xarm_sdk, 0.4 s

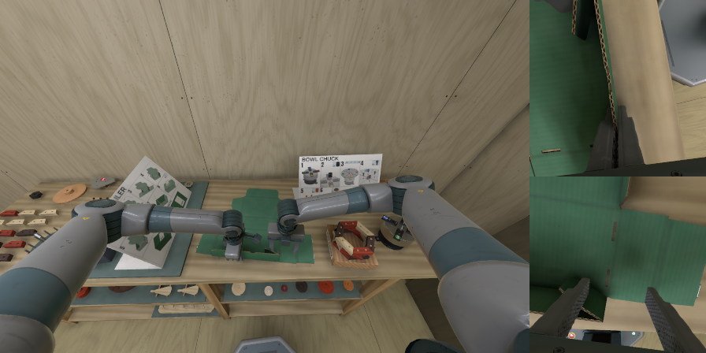R 469 -119 51, 0 0 -100, -18 -98 0, 80. L 474 64 17, 2 -1 -100, -98 18 -2, 3. Base. Camera 138 -8 772, 74 -8 -67, -10 -99 0
right.set_servo_cartesian([468.9, -118.5, 51.1, -180.0, 0.1, -10.6])
right.set_gripper_position(532)
left.set_servo_cartesian([474.3, 64.2, 17.0, -179.1, -0.3, -100.5])
left.set_gripper_position(18)
base.move(0.0, 0.0, 0.0)

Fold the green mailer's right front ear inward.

right.set_servo_cartesian([514.0, -150.1, 50.5, -179.8, 9.4, -10.6])
left.set_servo_cartesian([471.8, 64.4, 7.4, -179.9, -0.2, -100.1])
left.set_gripper_position(0)
base.move(-0.1, 0.0, 0.0)
